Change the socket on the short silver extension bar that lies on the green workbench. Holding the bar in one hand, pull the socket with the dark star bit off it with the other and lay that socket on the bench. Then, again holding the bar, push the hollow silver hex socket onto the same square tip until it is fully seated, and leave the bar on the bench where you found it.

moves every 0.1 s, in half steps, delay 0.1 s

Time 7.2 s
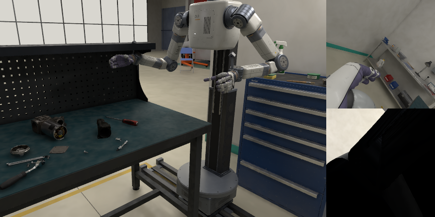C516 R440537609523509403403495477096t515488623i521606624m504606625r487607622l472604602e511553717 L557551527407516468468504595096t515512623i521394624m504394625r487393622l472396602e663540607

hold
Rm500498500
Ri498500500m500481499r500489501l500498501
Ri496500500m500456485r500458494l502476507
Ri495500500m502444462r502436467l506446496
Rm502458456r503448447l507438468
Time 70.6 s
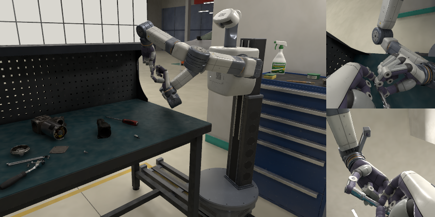C516 R483547594409458503542411518000t517538606i519553608m507545563r490543556l478542551e508595671 L484546587500598482491482402048t519492625i513403624m507456565r490460558l479460553e538526528

Li505562488m500499498
Lr499499499l500499499
hold
Lr500499499
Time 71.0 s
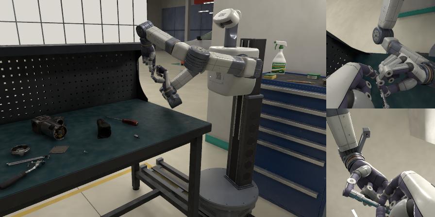C516 R484547594409458503542411518000t517537606i519553607m507545563r490543556l478542551e508595671 L484546587500598482491482402048t514491625i519402625m507455563r490459557l478459551e538526528

Lt506451486r500498499
hold
Lt507451486
hold
Lt508451486
hold
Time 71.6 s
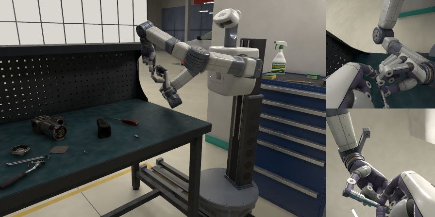C516 R484547594409458503542411518000t517537606i519553607m507545563r490543556l478542551e508595671 L484546587500598482491482402048t515491625i520402625m507455563r490457556l478458551e538526528

hold
hold
Lt506451486
Li501563487
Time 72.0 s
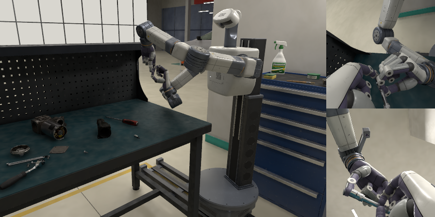C516 R484547594409458503542411518000t517538606i519553607m507545563r490543556l478542551e508595671 L484546587500598482491482402048t517492625i519402625m507455563r490457556l478458551e538526528

hold
hold
Li503562488
hold
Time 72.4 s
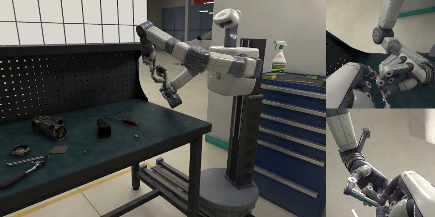C516 R484547594409458503542411518000t517538606i519553607m507545563r490543556l478542551e508595671 L484546587500598482491482402048t519492625i517402624m507455563r490457556l478458551e538526528

hold
Lt502451486
hold
Lt501451486
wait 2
Lt501451486
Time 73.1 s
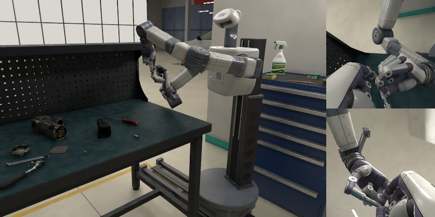C516 R483547594409458503542411518000t517538606i519553608m507545563r490543556l478542551e508595671 L484546587500598482491482402048t520492625i514402624m507455563r490457556l478458551e538526528

Lt500451486
hold
hold
Li506563488
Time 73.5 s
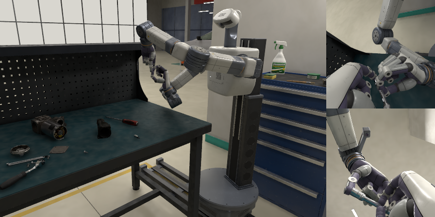C516 R483547594409458503542411518000t517538606i519553608m507545563r490543556l478542551e508595671 L484546587501598482491482402048t518491625i515402624m507455563r490457556l478458551e538526528

hold
hold
Rt504515491i503487492 Lt501451487
hold
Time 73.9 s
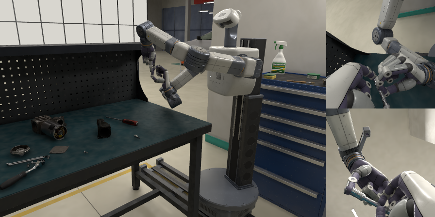C516 R483547594409458503542411518000t517538606i519553608m507545563r490543556l478542551e508595671 L484546587501598482491482402048t518491625i513402624m507455563r490457556l478458551e538526528

Li507563488
Lt501451486
hold
hold
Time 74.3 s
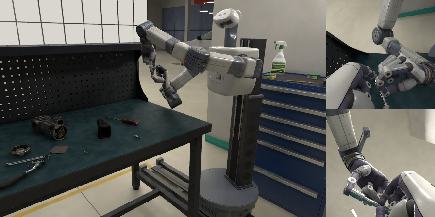C516 R483547594409458503542411518000t517537606i519552608m507545563r490543556l478542551e508595671 L484546587501598482491482402048t516491625i515402624m507455563r490457556l478458551e538526528

hold
Lt502454488i504561489
Lt501477497i502530501
Lt502500500i498500500
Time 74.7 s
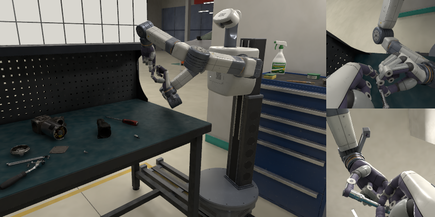C516 R484547594409458503542411518000t517537606i519553607m507545563r490543556l478542551e508595671 L484546587500598482492482402047t511491624i524402625m507455563r490457556l478458551e538526528

L503502503500502500500t505502501i491497499
Lt502502501i496494499
Lt501511500i498490498m500501503r500501502l500501501
Lt501515498i499494499m500500506r500503504l501503503
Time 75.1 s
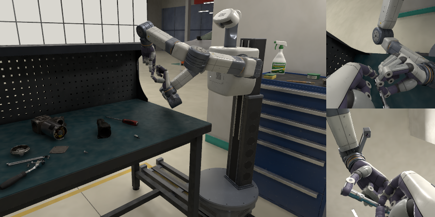C516 R483547593409458503542411518000t517537606i519553608m507545563r490543556l478542551e508595671 L484546588500598482491482402056t515497625i516398624m507455563r490457556l478458551e538526528

Lt500513498i499499500m500500506r500502506l500502505
Lt500506499m500500506r500501504l500501503
Lt500501500i500502501m500501505l500500502
Lm500501504r500500502l501500502
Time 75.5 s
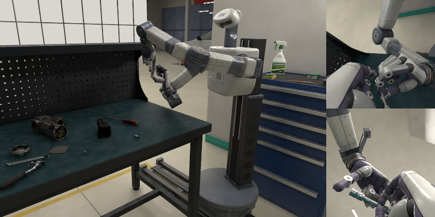C516 R483547593409458503542411518000t518537606i519553608m507545563r490543556l478542551e508595671 L484546588500598482491482402072t515512623i515395624m507456570r490460562l478461556e538526528

hold
Lm500500502r500500502
Li500501500r500500502l500500502
Lr500500502
Lr500500502l500500502
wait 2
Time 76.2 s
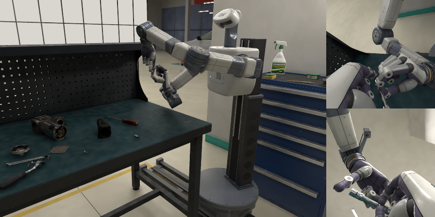C516 R484547593409458503542411518000t518537606i519553608m507545563r490543556l478542551e508595671 L484546588500598482491482402069t515510624i516396624m506456575r490460566l478461559e538526528

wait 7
L500496500
L501492502
L502486504
L500480504
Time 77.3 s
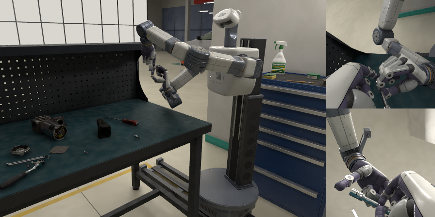C516 R483547593409458503542411518000t518537606i519553608m507545563r490543556l478542551e508595671 L484545588500598482491482402069t515510624i516396624m506456575r490460566l478461560e538525528

L500472504
L501466506e499472513
L501466506
L501468506
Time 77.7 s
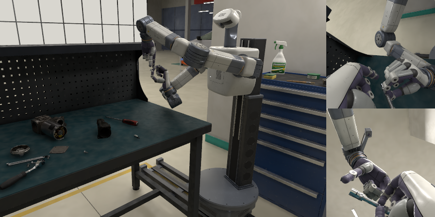C516 R483547593409458503542411518000t518537606i519553608m507545563r490543556l478542551e508595671 L484539589500598482491482402069t515510624i516396624m506456575r490460566l478461560e538522530

L500474504
L500484504
L499492503
L500496500
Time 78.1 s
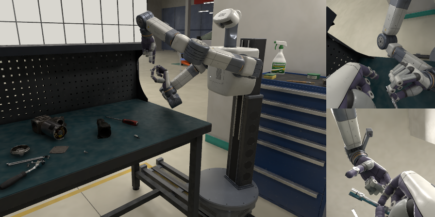C516 R483547593409458503542411518000t518537606i519553608m507545563r490543556l478542551e508595671 L484534590500598482491482402069t515510624i516396624m506456575r490460566l478461560e537518533

hold
hold
L500500500
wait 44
R491506508495500493500 L499478494
R477512518492500486500 L504462483e511468500
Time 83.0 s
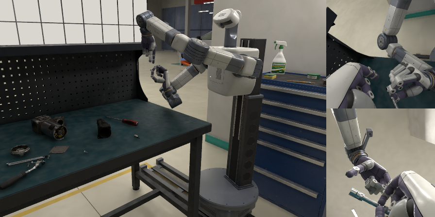C516 R483547593409458503541411518000t518537606i519553608m507545563r490543556l478542551e508595671 L484534590500598482491482402069t515510624i516396624m506456575r490460566l478461560e537518533

R465518530488502477500e524526509 L519476453503500501500e526476460
R456522539485502470500e532534513 L534504422504500500500e540506420
R451526538483502466500 L540532406504502500500e543534407
R448526540482502464500 L539552409504500500500e547548408
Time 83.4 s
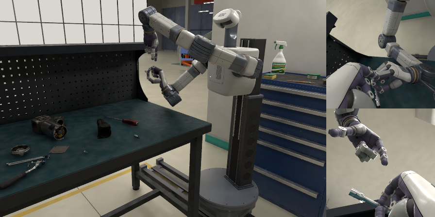C516 R475552601403476506525407527000t518537606i519553608m507545563r490543556l478542551e512599673 L489531578500599484491484402069t515510624i516396624m506456575r490460566l478461560e542515525

R447526543481502465500 L536566421e548550419
R446526547481502467500 L535574430
R448524546481504467500 L533580436
R448524542483504466500 L528584438
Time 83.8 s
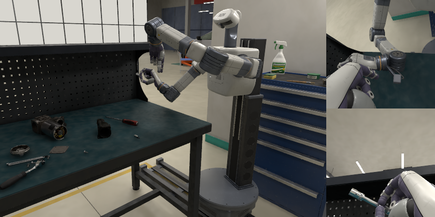C516 R463559610400503509501408539000t518537606i519553608m507545563r490543556l478542551e515602676 L497545562499599485491485402069t515510624i516396624m506456575r490460566l478461560e553525507

R448526540483502466500 L525588441
R447526543483502466500e502498514 L525590448497500499500e548542460
R445524545481502465500 L525594452e547540462
R447522544481502467500 L522590456497500499500e542542471
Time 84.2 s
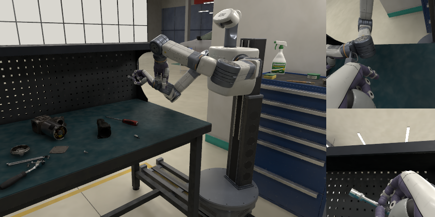C516 R451565619405529509479416551000t518537606i519553608m507545563r490543556l478542551e517603678 L503564550500599484491484402069t515510624i516396624m506456575r490460566l478461560e563536497

R445526545483502466500 L519584459497500499500e534540479
R445526543483502466500 L514570466497500499500e530526483
R445524545481502467500 L511552476e523518488
R445526545481502467500 L507534486498500501500
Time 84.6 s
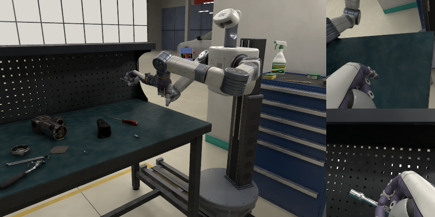C516 R440572628415553505460432561000t518537606i519553608m507545563r490543556l478542551e516602680 L507581541500598482491483402069t515510624i516396624m506456575r490460566l478461560e571544492

R444526546483502466500 L504516494
R445526543483502466500
R444526546482502464500 L500500500
R444526546483502466500
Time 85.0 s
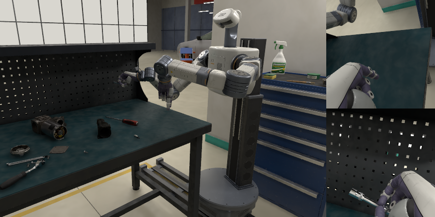C516 R428578637432573497446452570000t518537606i519552608m507545563r490543556l478542551e514600681 L507584540500598482491482402069t515510624i516396624m506456575r490460566l478461560e573546491

R445526545481502467500e476474500 L500500500
R445526543481502467500
R448524542485502470500
R458520533487502475500
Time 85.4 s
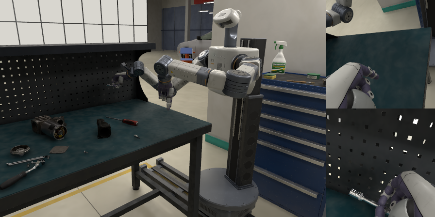C516 R417585646452587488438476575000t518537606i519552608m507545563r490543556l478542551e509595680 L507584540500598482491482402069t515510624i516396624m506456575r490460566l478461560e573546491

R471514523490502482500
R481508517495500489500
R491504508498500494500
hold
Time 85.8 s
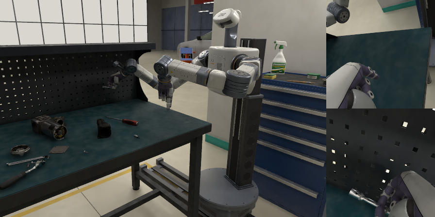C516 R411588651463591483436489576000t518537606i519553608m507545563r490543556l478542551e506591679 L507584540500598482491482402069t515510624i516396624m506456575r490460566l478461560e573546491

hold
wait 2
B499502503
B497509513
B493519528
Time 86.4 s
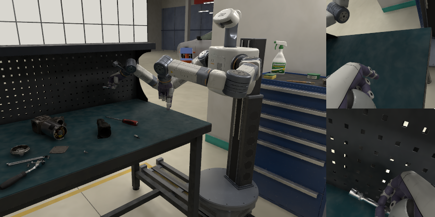C516 R411588650463591482436489576000t518537606i519553608m507545563r490543556l478542551e506591678 L508584540500598482491482402069t515510624i516396624m506456575r490460566l478461560e574546491

B490528542
B488537554
B487543562
B488549569
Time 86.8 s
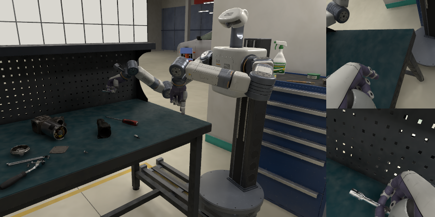C516 R419588611466591477426489566000t518537606i519553608m507545563r490543556l478542551e509591647 L530584515503598482505482402069t515510624i516396624m506456575r490460566l478461560e608546473

B491551572
B494551571
B497549568
B499544561
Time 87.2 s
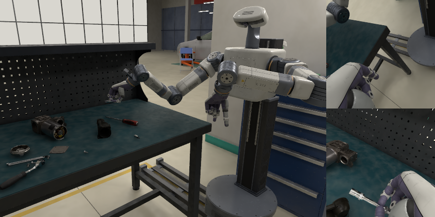C516 R437588557471591471415489551000t518537606i519552608m507545563r490543556l478542551e516591615 L564584484506598483524482405069t515510624i516396624m506456575r490460566l478461560e643546460

B501537552
B502528540
B502518526
B501507512
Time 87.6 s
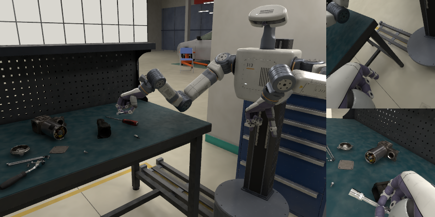C516 R457587513476591467408488537000t518537606i519552608m507545563r490543556l478542551e526590583 L595585462508598484539482410069t515510624i516396624m506456575r490460566l478461560e676546451

hold
hold
hold
hold
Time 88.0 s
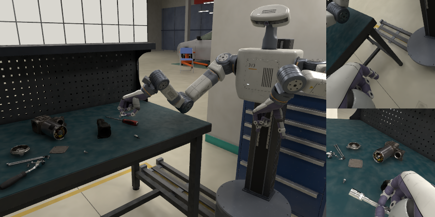C516 R459588509477591466407489535000t518537606i519552608m507545563r490543556l478542551e527591579 L598584460509598484541482410069t515510624i516396624m506456575r490460566l478461560e680546450

hold
hold
hold
hold
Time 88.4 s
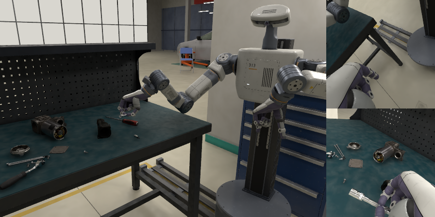C516 R460588508477591466407489535000t518537606i519552608m507545563r490543556l478542551e527591579 L598584460509598484541482410069t515510624i516396624m506456575r490460566l478461560e680546450

hold
hold
R498520494505500496500
R494542487512500488500
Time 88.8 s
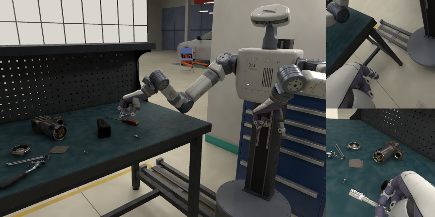C516 R460588508477591467407489535000t518537606i519553608m507545563r490543556l478542551e528590579 L598584460509598484541482411069t515510624i516396624m506456575r490460566l478461560e680546450

R489568481518500481500
R487582475522500480500
R490588476522500480500
R493578483517500484500
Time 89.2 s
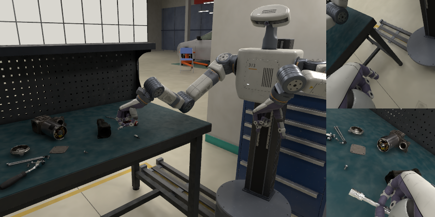C516 R458601505488597478406496534000t518537606i519553608m507545563r490543556l478542551e528588573 L598584460509598484541482411069t515510624i516396624m506456575r490460566l478461560e680546450

R496562491509500492500
R498546496
R500530500
R501518502
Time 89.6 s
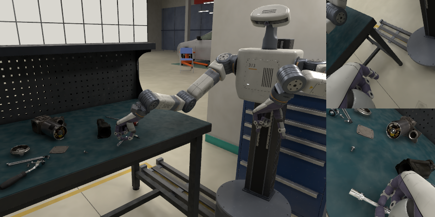C516 R457616503495599486406500534000t518537606i519552608m507545563r490543556l478542551e530587569 L598584460509598484541482411069t515510624i516396624m506456575r490460566l478461560e680546450

R500508500
R500502500
hold
hold
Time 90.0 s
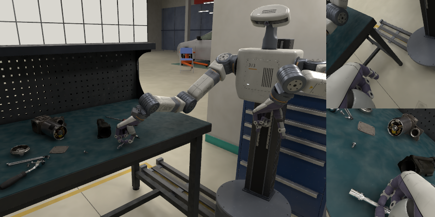C516 R457618503495599486406500534000t518537606i519552608m507545563r490543556l478542551e530587569 L598584460509598484541482411069t515510624i516396624m506456575r490460566l478461560e680546450

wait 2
R500502500
R500506500
R500510500
R500512500
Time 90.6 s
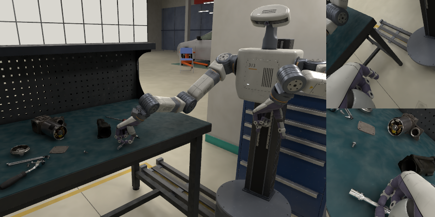C516 R457619503495599486406500534000t518537606i519552608m507545563r490543556l478542551e530587569 L598584460509598484541482411069t515510624i516396624m506456575r490460566l478461560e680546450

R500512500
R500512500
R500500500
hold
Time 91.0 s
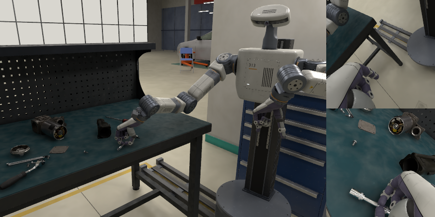C516 R457620503495599486406500534000t518537606i519553608m507545563r490543556l478542551e531588569 L598584460509598484541482411069t515510624i516396624m506456575r490460566l478461560e680546450

Rt501515491i503487491
hold
hold
hold
